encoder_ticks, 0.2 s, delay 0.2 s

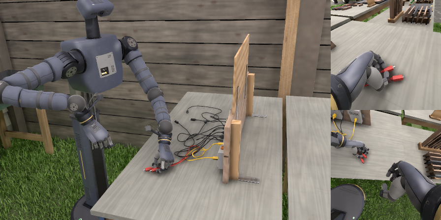R joints -32 84 17 125 76 -55 48, 387 -329 192, -26 33 -90, 95 -8 -31, 13, tips 18 27 106, 17 67 108, 6 43 74, -10 40 66, -21 39 60. L joints 36 -1 -57 59 47 -40 19, 525 -160 3, -26 -43 -87, -87 48 2, 1, tips 18 -35 106, 19 -58 106, 6 -44 64, -10 -41 57, -22 -41 52. Torso joints 784. Base. Camera 1298 -1139 828, -54 75 -38, 82 56 -5
1685,3009,2238,3475,2909,1417,2595,13,18,27,106,17,67,108,6,43,74,-10,40,66,-21,39,60,2462,2036,1399,2716,2586,1596,2268,1,18,-35,106,19,-58,106,6,-44,64,-10,-41,57,-22,-41,52,784,0,0,2048

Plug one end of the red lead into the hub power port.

1686,3010,2237,3475,2908,1418,2596,13,18,27,106,17,67,108,6,44,74,-10,41,66,-21,39,60,2425,2097,1449,2953,2385,1435,2544,0,19,-45,101,20,-48,102,6,-45,62,-11,-42,55,-21,-41,51,784,0,0,2048
